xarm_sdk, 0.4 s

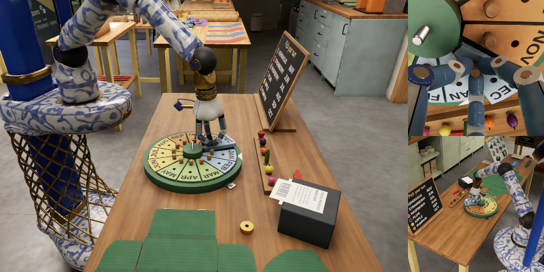R 604 -104 58, 7 6 -100, 47 88 9, 7, tips 0 -12 146, 9 6 146, -10 6 146. Base. Camera 824 -860 527, -26 83 -50, 95 30 0
arm.set_servo_cartesian([604.3, -104.2, 58.4, 174.8, 2.0, 151.9])
arm.set_gripper_position(40)
arm.move_thumb(0.0, -11.8, 145.5)
arm.move_index(9.4, 5.6, 146.1)
arm.move_middle(-9.7, 5.8, 145.7)
base.move(0.0, 0.0, 0.0)

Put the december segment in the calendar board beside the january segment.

arm.set_servo_cartesian([603.5, -105.2, 48.7, 174.8, 1.2, 151.2])
arm.set_gripper_position(0)
arm.move_thumb(0.0, 1.7, 138.6)
arm.move_index(-8.7, -4.8, 134.0)
arm.move_middle(8.0, -4.1, 133.8)
base.move(0.2, 0.0, 0.0)
